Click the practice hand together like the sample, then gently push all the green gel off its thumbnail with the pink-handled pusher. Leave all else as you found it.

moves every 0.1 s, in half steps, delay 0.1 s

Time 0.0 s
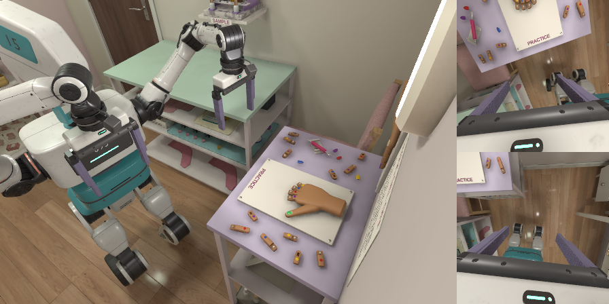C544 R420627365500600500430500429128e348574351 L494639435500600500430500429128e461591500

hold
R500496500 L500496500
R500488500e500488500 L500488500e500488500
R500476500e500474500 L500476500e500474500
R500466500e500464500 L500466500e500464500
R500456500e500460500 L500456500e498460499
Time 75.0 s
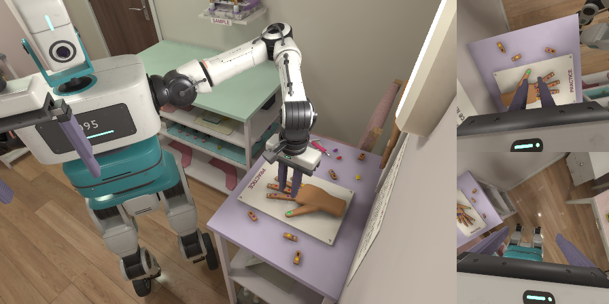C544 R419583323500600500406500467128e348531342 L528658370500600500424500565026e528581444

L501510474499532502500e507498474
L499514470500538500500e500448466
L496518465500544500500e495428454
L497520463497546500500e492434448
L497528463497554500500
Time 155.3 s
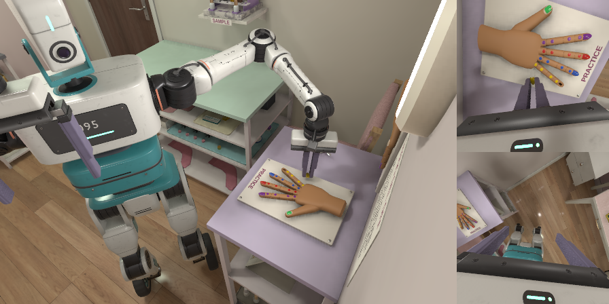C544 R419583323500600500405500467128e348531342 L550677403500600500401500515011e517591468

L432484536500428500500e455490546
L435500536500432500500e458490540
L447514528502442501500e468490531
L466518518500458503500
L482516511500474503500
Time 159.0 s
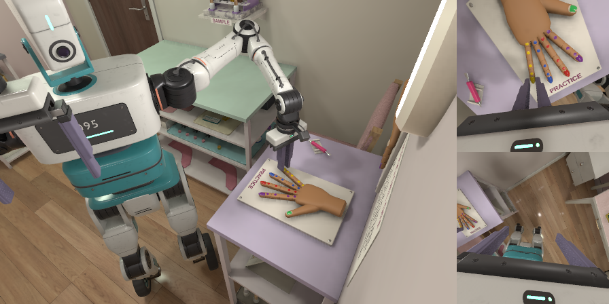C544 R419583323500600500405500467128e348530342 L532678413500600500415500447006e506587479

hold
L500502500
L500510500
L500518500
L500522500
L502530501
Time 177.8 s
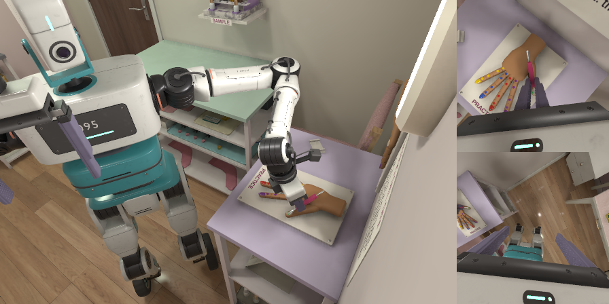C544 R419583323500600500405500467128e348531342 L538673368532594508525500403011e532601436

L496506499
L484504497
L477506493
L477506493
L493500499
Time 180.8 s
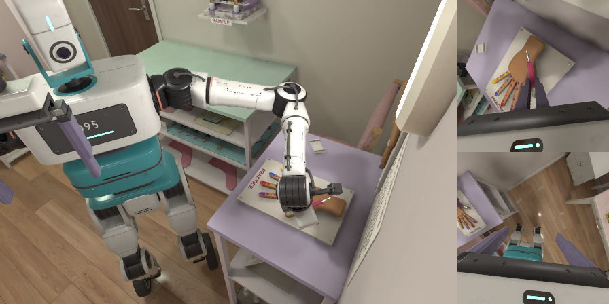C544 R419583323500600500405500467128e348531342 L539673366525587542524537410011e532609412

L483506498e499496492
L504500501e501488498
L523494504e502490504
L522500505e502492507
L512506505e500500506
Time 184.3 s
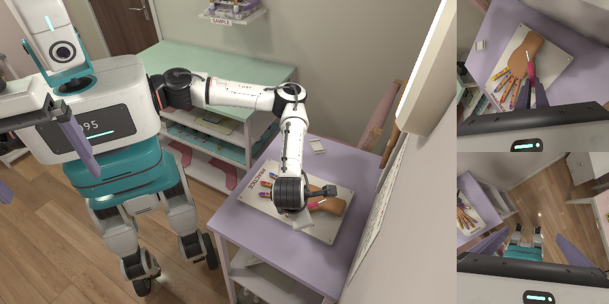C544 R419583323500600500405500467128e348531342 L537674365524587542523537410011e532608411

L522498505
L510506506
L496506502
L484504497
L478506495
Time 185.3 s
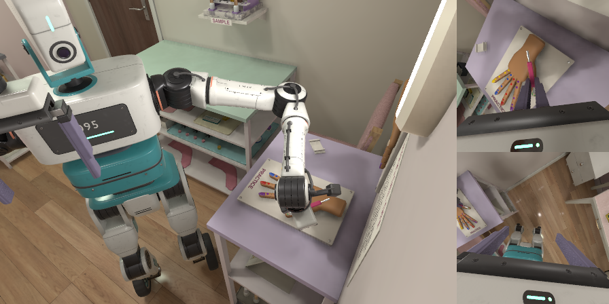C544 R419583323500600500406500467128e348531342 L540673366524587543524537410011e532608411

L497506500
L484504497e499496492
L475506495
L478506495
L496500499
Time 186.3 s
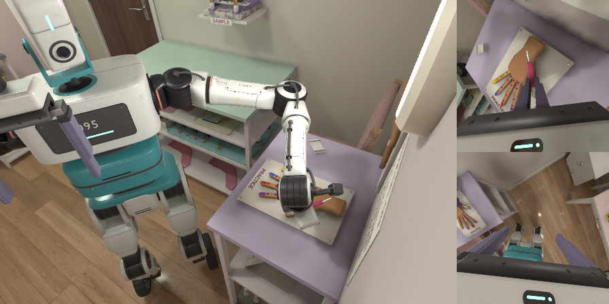C544 R419583323500600500405500467128e348531342 L540673366524587542524537410011e532607412

hold
hold
L492504501501502498500
L484504497503502497500
L477506496
L480506496
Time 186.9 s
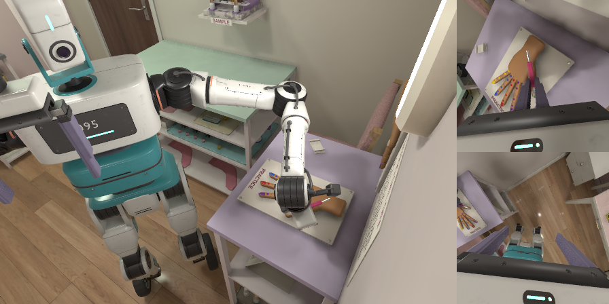C544 R419583323500600500406500467128e348531342 L539673366526587543523537410011e532608411

L497500500
L511494502
L515498505
L507506504
L499506502
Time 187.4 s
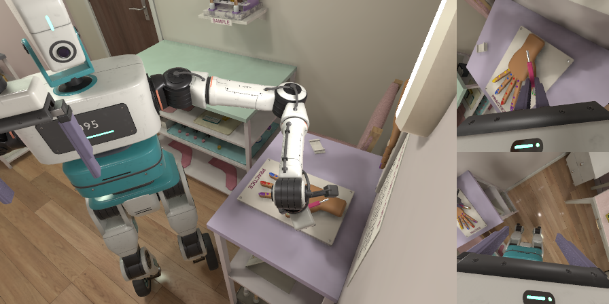C544 R419583323500600500406500467128e348531342 L538673366526587543523538410011e532608411

L491506498
L486508498
L489506498
L500500500
L514494502
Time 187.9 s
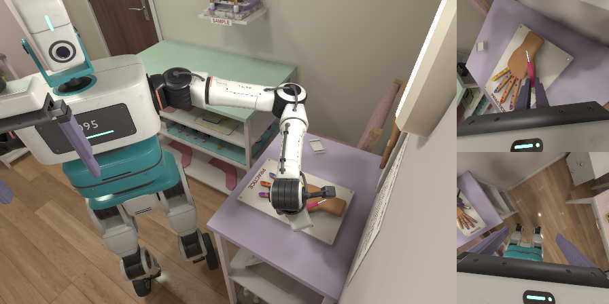C544 R419583323500600500405500467128e348531342 L536674365526587543523538410011e532608410

L516498503
L507504504
L497506503
L490506499
L486506498
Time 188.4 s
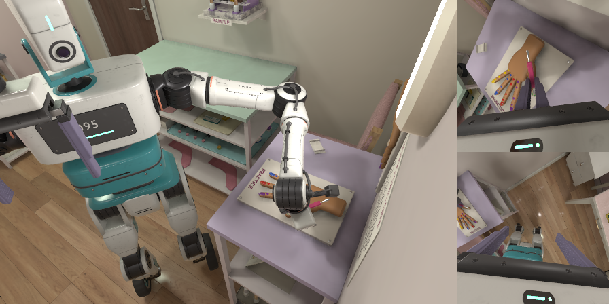C544 R419583323500600500405500467128e348531342 L539673366526587543523537410011e532608411

L487506500
L502498501
L517492502
L521494503
L515500505
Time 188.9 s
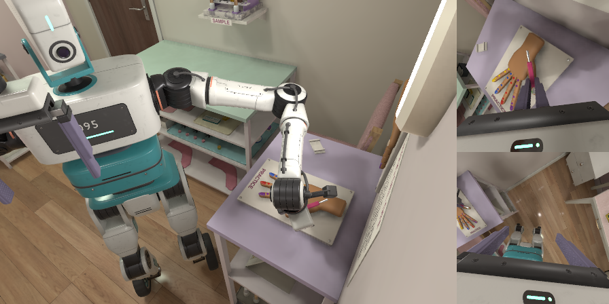C544 R419583323500600500406500467128e348531342 L538673365526586543523538410011e532608410

L509506505
L502508504
L499506502
hold
hold
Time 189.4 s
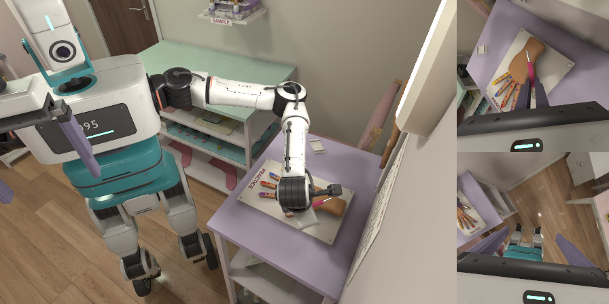C544 R419583323500600500405500467128e348531342 L541674366526586543523538410011e532608412

L497494503
L498484506497500500500
L499484504487500497500
L498492506477500493500
L499498507471500491500
L499500507470500492500
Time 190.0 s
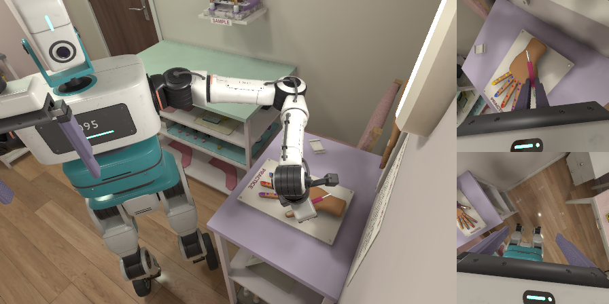C544 R419583323500600500406500467128e348531342 L540671367528589535524528407011e533606418

L499500507471500494500
L499500507471500494500
L498500506470500492500
L498500506470500492500
L498500509470500492500
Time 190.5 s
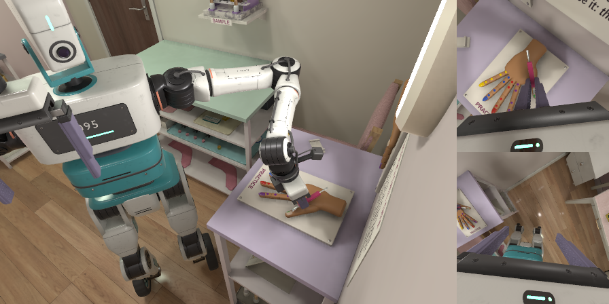C544 R419583323500600500405500467128e348531342 L540671369536593508525499403011e531600437

L498500509471500494500
L498502506471500494500
L498502506472500492500e475478557
L498502506477500493500
L500500503483500496500
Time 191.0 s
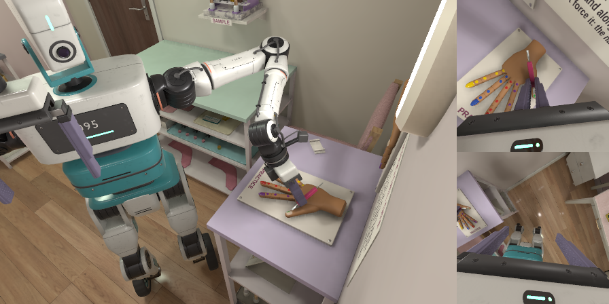C544 R419583323500600500406500467128e348531342 L539671371542589483524471407011e525592454

L500506500491500498500
L501512496
L500514494
L500512494
L493508496
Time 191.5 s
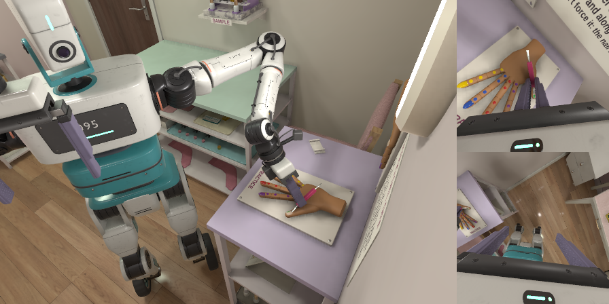C544 R419583323500600500405500467128e348531342 L539673371544586476523463410011e524591457

L485508493
L478508492
L478508492
L500504500
L520498507
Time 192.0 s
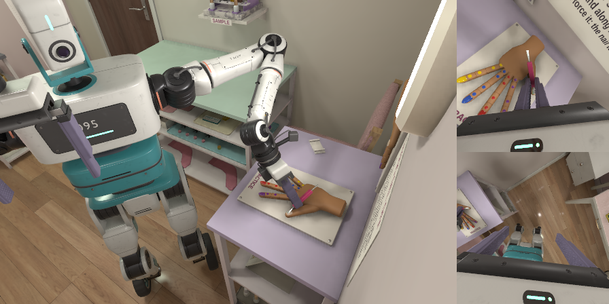C544 R418583323500600500405500467128e348531342 L536673370544586475523462410011e524592456

L525502508
L514508502
L501508498
L490508497
L481508494
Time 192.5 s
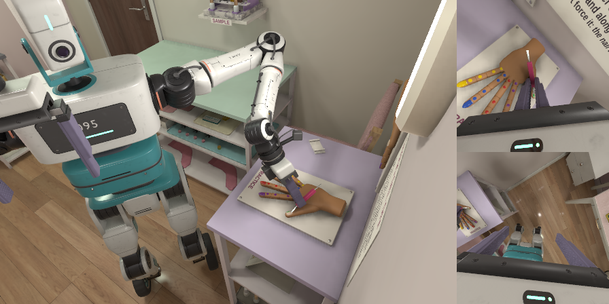C544 R418583323500600500406500467128e348531342 L539673371544586475523462410011e524591457

L480508493
L499504502
L520498507
L523502507
L513508500
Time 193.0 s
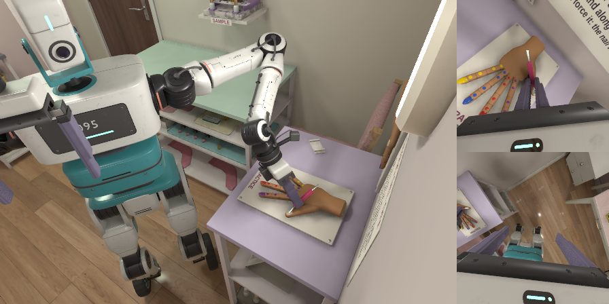C544 R419583323500600500405500467128e348531342 L538673371544586476523463410011e524591457

L500508497
L490508497
L481508494
L478508492
L497504500
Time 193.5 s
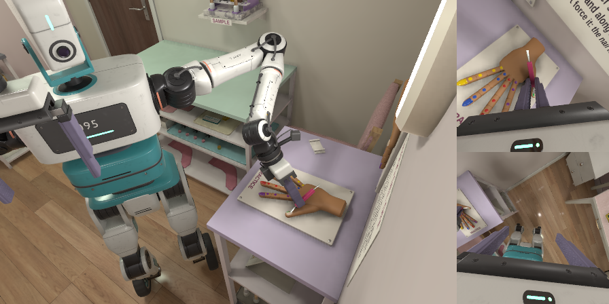C544 R419583323500600500406500467128e348531342 L537673370545586475523462410011e524591456

L519498508
L523502507
L513508500
L498506496
L491506495
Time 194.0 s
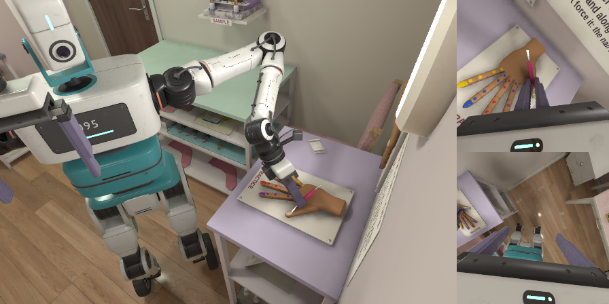C544 R419583323500600500406500467128e348531342 L539673371544587475523463410011e524590457

L481508492
L478508492
L494504500
L519498508
L523500507
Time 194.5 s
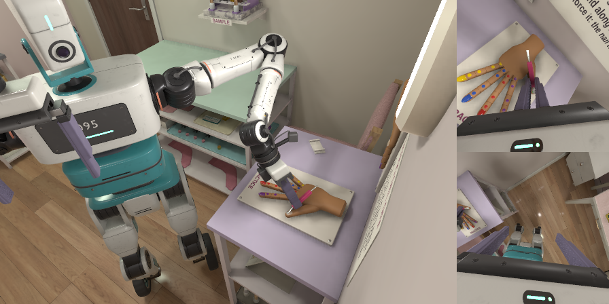C544 R419583323500600500405500467128e348531342 L536673370544586475523463410011e524591456

L513506500
L498506496
L487506494
L478508492
L477508493
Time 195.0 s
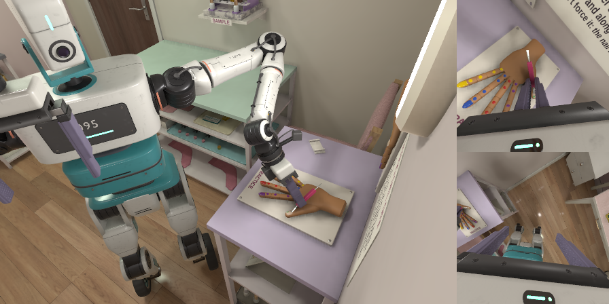C544 R419583323500600500406500467128e348530342 L538673370545586476523462410011e524591456

L497504500
L520496507
L523500507
L511506499
L497506497
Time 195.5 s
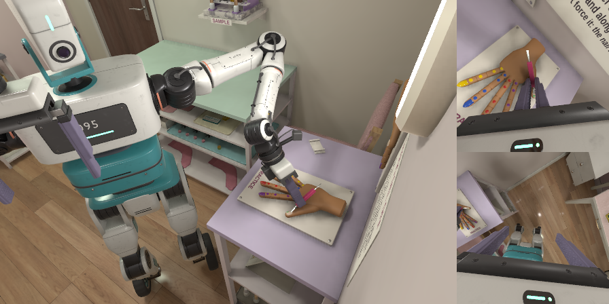C544 R419583323500600500405500467128e348531342 L539673371544586476523463410011e524590457

L487506494
L478506492
L475508492
L494502500
L513494506
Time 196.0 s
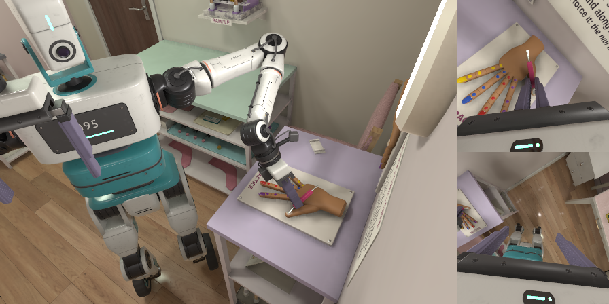C544 R419583323500600500405500467128e348531342 L536673370544586475523462410011e525591455

L520494507
L515500505
L508506499
L503508497
hold
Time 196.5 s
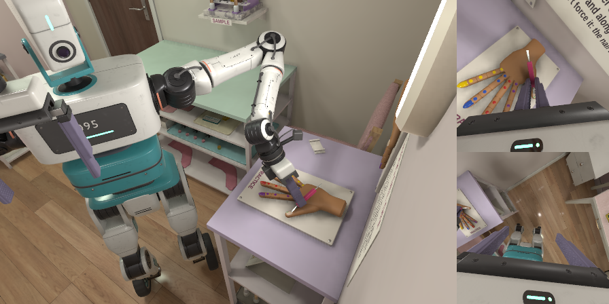C544 R419583323500600500405500467128e348531342 L539673371544586476523463410011e524590457

hold
hold
L493506496501500498500
L485506495500500497500
L478506492
L477508493
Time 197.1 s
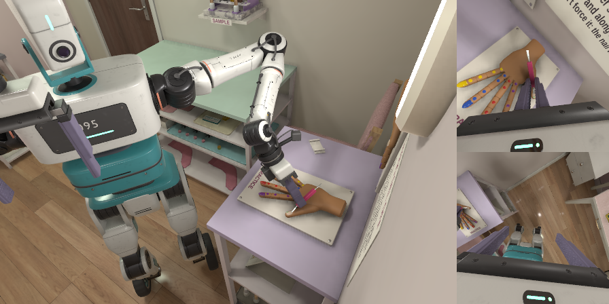C544 R419583323500600500406500467128e348531342 L538673371546585476523462410011e524591456

L494504500502500501500
L512496508
L516500506e495504512
L508506499e500508500
L498506496
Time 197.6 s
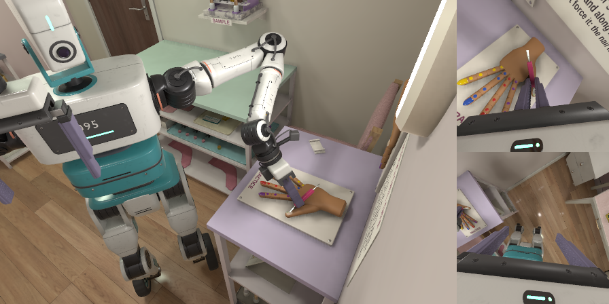C544 R419583323500600500405500467128e348531342 L538673371545586476523463410011e524591456

L494506495
L488506492
L487506494
L497502500
L510496506
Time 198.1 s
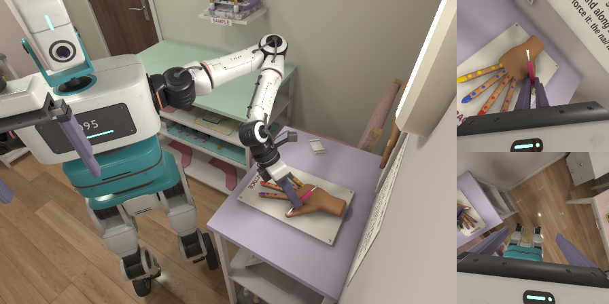C544 R419583323500600500405500467128e348531342 L536673370545586475523462410011e525592455

L515500505
L508506499
L498506496
L491506495
L487506494
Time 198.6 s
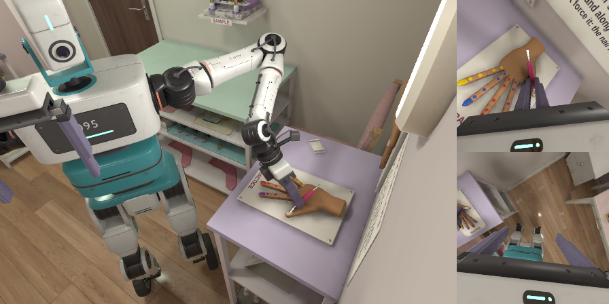C544 R418583323500600500406500467128e348531342 L538673371545586476523462410011e524591456

L487506494
L499500502
L512494508
L518496507
L514500502
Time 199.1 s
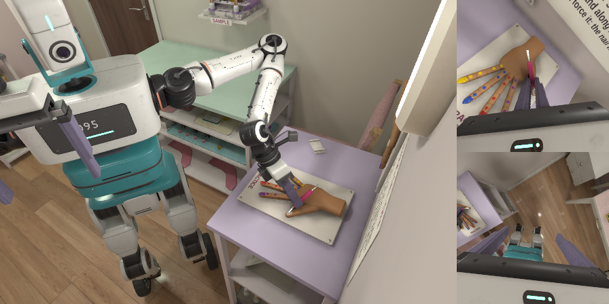C544 R419583323500600500405500467128e348531342 L537673371545586476523463410011e524591456

L510506501
L504508498
hold
hold
hold
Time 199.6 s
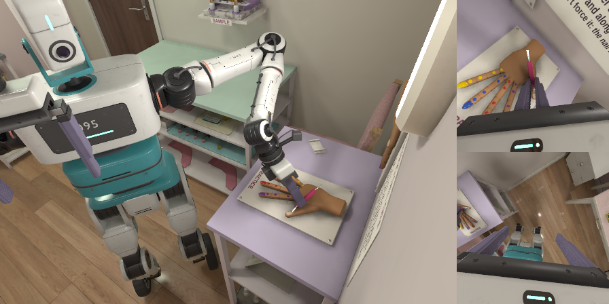C544 R419583323500600500406500467128e348531342 L539673371545586476523462410011e524591457

L500492497
L502478501500496500500
L512466526493482505500
L527464555485466508500
L542472586480450514500
L554482609477438517500e423474587
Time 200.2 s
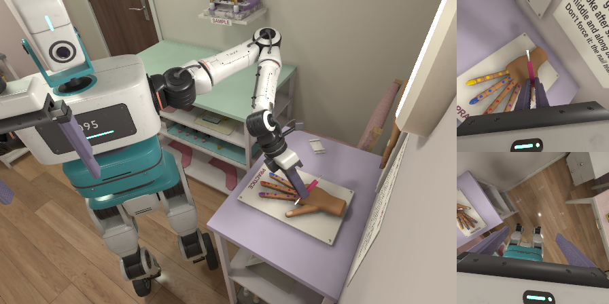C544 R419583323500600500405500467128e348531342 L543666379545586478541458419011e516586468

L557492620478432523500e418484583
L556500622479432527500
L556510622481434531500
L555516621481436534500
L552524618484438537500e476510519
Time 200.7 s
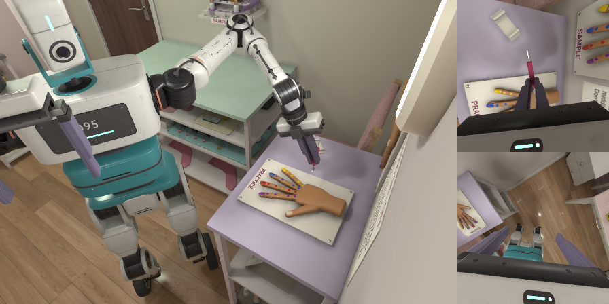C544 R419583323500600500406500467128e348531342 L557666409536592485585461464011e500583483

L547532611486440538500e498520506
L538538594487448536500e515522495
L530540573491460532500e529524485
L519536545496472523500
L510530522498482514500
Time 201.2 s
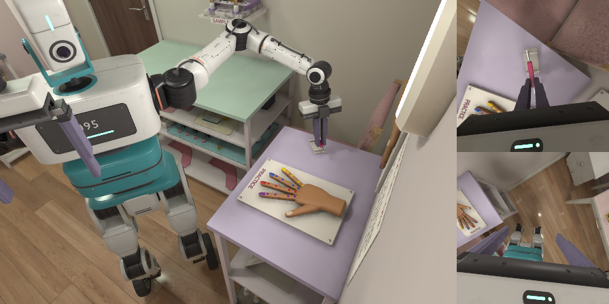C544 R419583323500600500406500467128e348531342 L569674436510598484598493516011e500588483

L502526510
L500522503
L500516500500500500500
L501510498
hold
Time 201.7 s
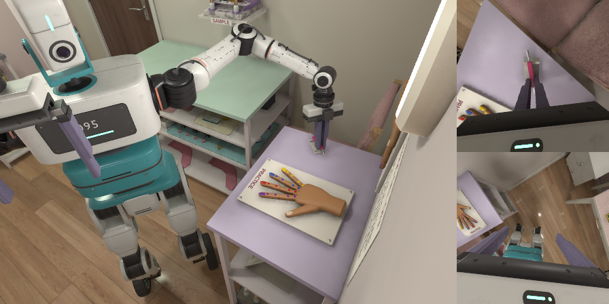C544 R419583323500600500405500467128e348531342 L570681439504599483597500524011e504591481

hold
L499502502500500500510
L499500504500500500509
L499486507
L498466506
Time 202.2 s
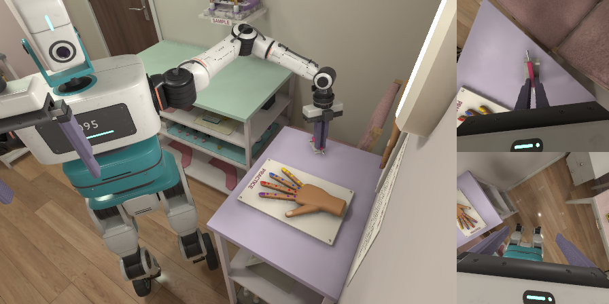C544 R419583323500600500405500467128e348531342 L570681439504599483597500524011e503591481

L486446498504500501500
L474428491509500502540
L454412479513500503540
L437404469516500506540e480458504
L434412470515500505540
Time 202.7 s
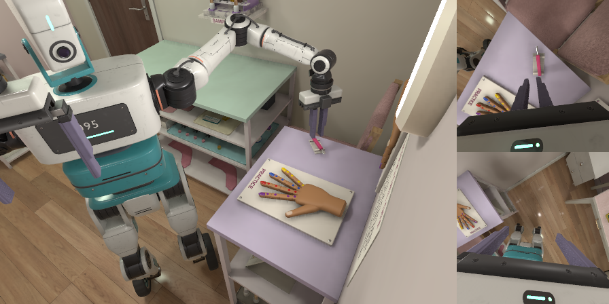C544 R419583323500600500406500467128e348531342 L563662437503600491597499524026e499583483

L443430475512500505540
L459452480509500505540
L475470486506500502540
L490486494
hold
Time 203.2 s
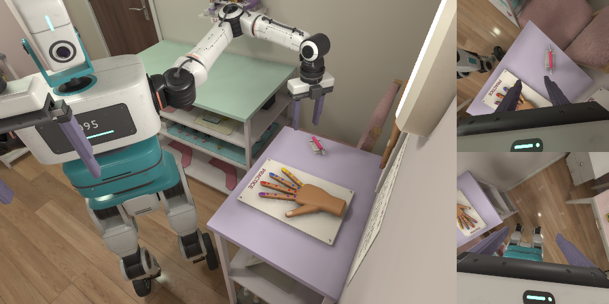C544 R419583323500600500405500467128e348531342 L551648431501600500597499524072e496575483

L500500500
hold
hold
hold
hold
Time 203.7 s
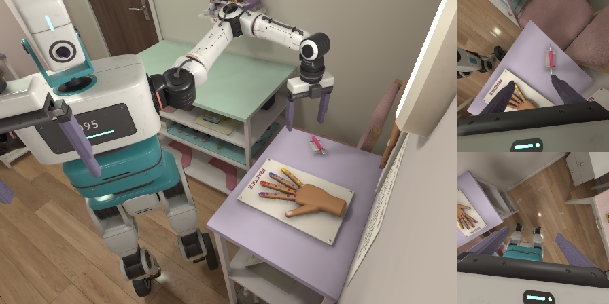C544 R419583323500600500406500467128e348531342 L551647431500600500597499524100e496575483

hold
hold
hold
hold
hold
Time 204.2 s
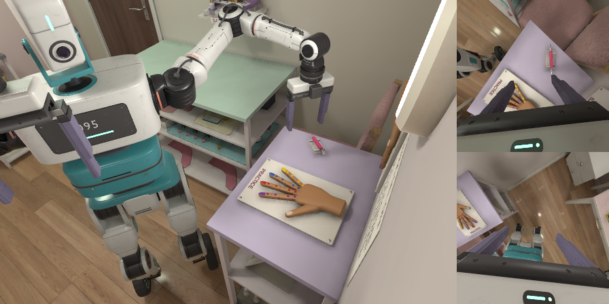C544 R419583323500600500405500467128e348531342 L551647431500600500597500524100e496575483

done
